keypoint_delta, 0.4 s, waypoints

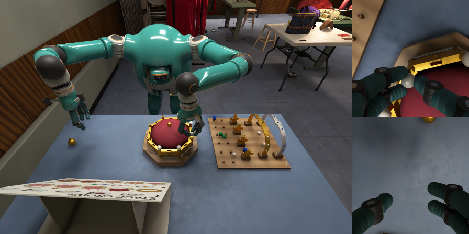R -382 451 447, -1 100 1, -27 -1 96, 40, tips 0 -29 146, 12 28 147, -12 28 147. L 55 497 421, 11 99 2, -90 11 -42, 6, tips 0 12 145, 12 -11 146, -12 -11 146. Base. Camera 1421, -1 70 72, 100 2 0

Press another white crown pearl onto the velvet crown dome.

R500500500501500496499500504t500500500i500500500m500500500 L501510501505499502494500497t500490496i500508497m500508497 B500500500
